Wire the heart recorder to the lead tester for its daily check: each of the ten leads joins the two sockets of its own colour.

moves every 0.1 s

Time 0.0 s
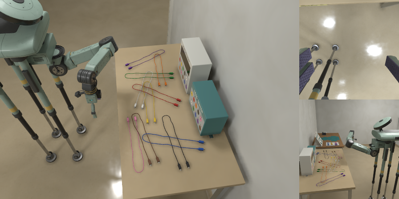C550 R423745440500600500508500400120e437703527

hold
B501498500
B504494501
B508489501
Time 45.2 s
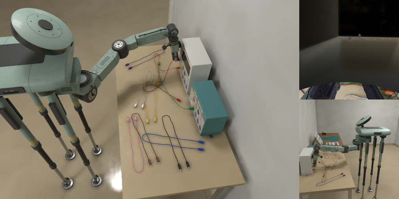C550 R548762569519598503515500401012e452718538

R508497501
R512497501
R512497501
R509498501
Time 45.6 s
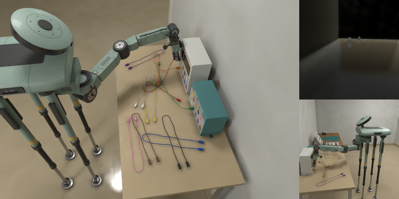C550 R549762569519598502515499401012e454718537

R509498501
R508498501
R503498500e492495505
R499498500
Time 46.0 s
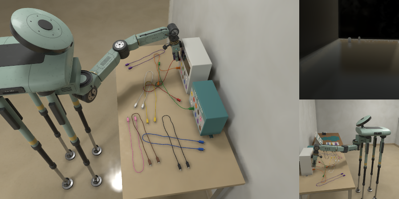C550 R549762569520598503514500401012e454718537

R497498499501500497500
hold
hold
R500499500500500500500
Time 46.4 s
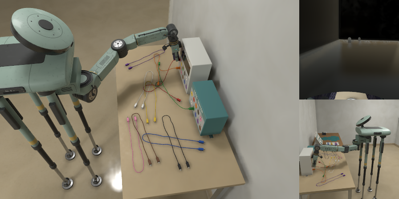C550 R549762569522597504515500401012e451717539

hold
R499499500
hold
R500500500
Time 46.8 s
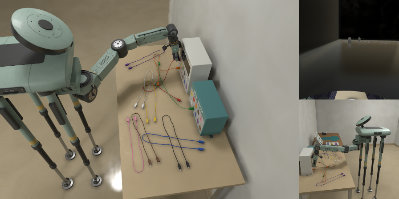C550 R549762569522597504515500401012e451718539

hold
hold
hold
R500500500500500500510
R500500500500500500509
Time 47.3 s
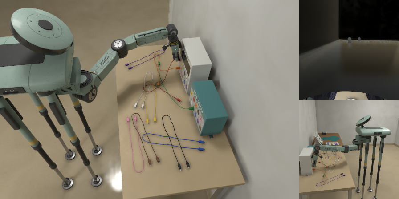C550 R549762569522597504515500401013e451718539

hold
hold
R500500500500500500513
R497495499
